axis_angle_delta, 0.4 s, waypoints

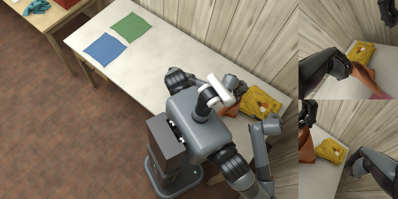R 451 -116 1070, 1 1 -100, 96 26 1, 0, tips 15 51 119, 24 54 124, 6 54 124, -13 50 121. L 428 98 1067, -1 0 -100, -100 6 1, 0, tips 19 -43 121, 25 -60 125, 6 -60 125, -13 -53 121. Base. Camera -250 -219 2230, 16 41 -90, 89 -45 -4

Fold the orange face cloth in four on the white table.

right position: -0.1 0.0 0.0; rotation: -0.50 0.83 0.26 0.2; thumb: 0.4 1.4 -0.8; index: -0.1 -1.4 -0.6; middle: 0.0 -0.7 -0.3; ring: 0.0 0.1 0.0
left position: -0.1 -0.1 0.0; rotation: 0.68 -0.71 0.18 0.2; gripper: 0.0; thumb: 0.2 -2.9 -1.6; index: -0.2 2.2 -1.0; middle: 0.0 1.2 -0.5; ring: 0.0 -0.1 0.0
base: 0.0 0.0 0.0
